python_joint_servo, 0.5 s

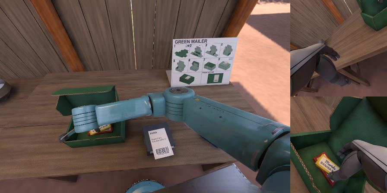R joints 71 -6 -88 87 26 -87 81, 453 134 857, 0 1 -100, 98 19 0, 63, tips 15 8 125, 21 86 126, 4 86 125. L joints 51 125 -102 138 -35 -22 123, 252 467 881, 14 2 -99, -98 -14 -14, 73, tips 15 -3 125, 21 -91 125, 4 -91 125. Torso joints 284. Base. Head -15 49. Camera 152 -20 1335, 63 -17 -76, -26 -97 0
right.servo_j([1.244, -0.104, -1.532, 1.523, 0.460, -1.521, 1.414])
right.gripper.move(0.063)
right.move_thumb(0.015, 0.008, 0.125)
right.move_index(0.021, 0.086, 0.126)
right.move_middle(0.004, 0.086, 0.125)
left.servo_j([0.887, 2.186, -1.774, 2.417, -0.616, -0.376, 2.153])
left.gripper.move(0.073)
left.move_thumb(0.015, -0.003, 0.125)
left.move_index(0.021, -0.091, 0.125)
left.move_middle(0.004, -0.091, 0.125)
torso.move(0.284)
base.move(0.000, 0.000, 0.000)
head.move(-0.265, 0.860)

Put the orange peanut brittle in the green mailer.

right.servo_j([1.362, 0.232, -1.507, 2.020, 0.752, -1.437, 1.115])
right.gripper.move(0.073)
right.move_thumb(0.015, 0.003, 0.125)
right.move_index(0.021, 0.091, 0.126)
right.move_middle(0.004, 0.092, 0.125)
left.servo_j([0.890, 2.188, -1.775, 2.415, -0.618, -0.372, 2.155])
left.gripper.move(0.074)
left.move_thumb(0.016, -0.002, 0.124)
head.move(-0.262, 0.859)
